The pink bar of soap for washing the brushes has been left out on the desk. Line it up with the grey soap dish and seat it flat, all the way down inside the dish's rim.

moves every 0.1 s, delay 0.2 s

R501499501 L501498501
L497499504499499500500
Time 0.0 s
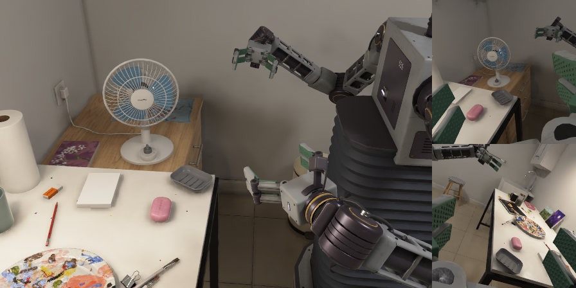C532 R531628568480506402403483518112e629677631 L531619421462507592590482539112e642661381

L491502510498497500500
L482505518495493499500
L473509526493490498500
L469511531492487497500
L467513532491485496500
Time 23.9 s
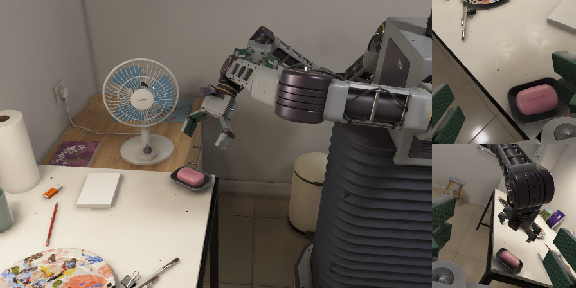C532 R531628569481506402403483518112e629677631 L494657504457570443420500560112e548589444

L504497498
hold
hold
hold
hold
hold
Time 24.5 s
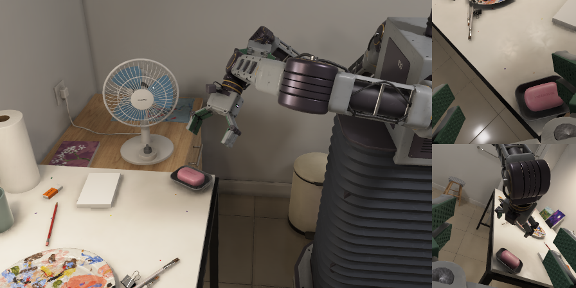C532 R531628569480506402403483518112e629677631 L496655503458571443419500559112e549587443

L500499498
hold
hold
hold
hold
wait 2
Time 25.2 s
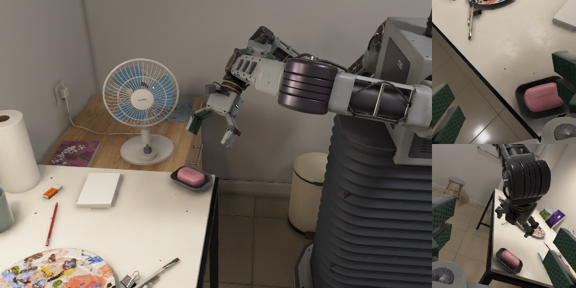C532 R531628569480506402403483518112e629677631 L496656503458571443419500559112e549587443

hold
hold
hold
hold
hold
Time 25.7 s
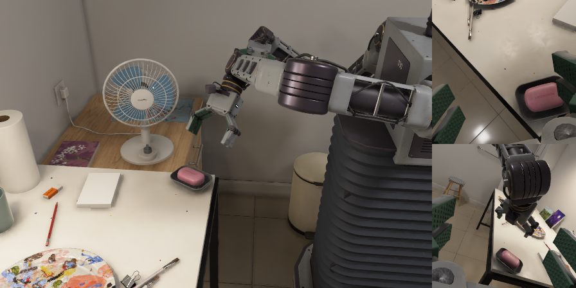C532 R531628569480506402403483518112e629677631 L496656503458571443419500559112e549587443

done
